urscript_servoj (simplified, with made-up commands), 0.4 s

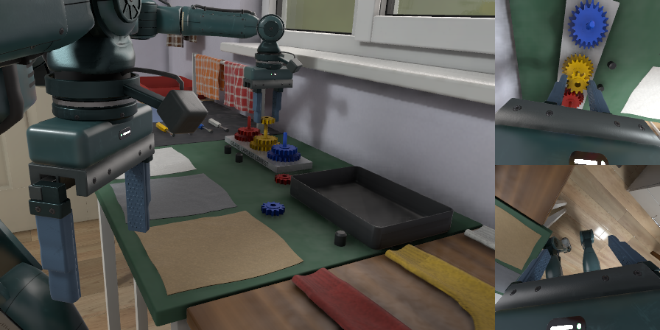R joints 89 39 -81 127 -86 97 -92, 334 -113 130, 0 0 -100, 0 -100 0, 110. L joints 54 96 -57 83 94 -87 -62, 334 621 96, 0 0 -100, -77 -64 0, 39. Torso joints 265. Base. Camera 530 -422 327, -21 92 -32, 97 23 3
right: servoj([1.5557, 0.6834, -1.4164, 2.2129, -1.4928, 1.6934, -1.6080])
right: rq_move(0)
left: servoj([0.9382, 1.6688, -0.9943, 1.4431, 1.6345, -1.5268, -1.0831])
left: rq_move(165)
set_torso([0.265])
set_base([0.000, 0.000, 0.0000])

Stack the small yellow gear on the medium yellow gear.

left: servoj([0.9294, 1.6689, -1.0057, 1.4456, 1.6381, -1.5065, -1.0815])
left: rq_move(193)
